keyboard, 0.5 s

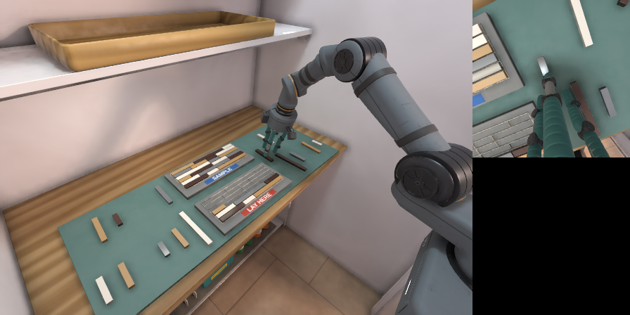R 155 558 790, -14 97 18, 45 -10 88, 39. Camera 612, 2 61 79, 100 -4 0

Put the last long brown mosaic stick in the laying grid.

> a1 r2 w6 k8 e15 l4
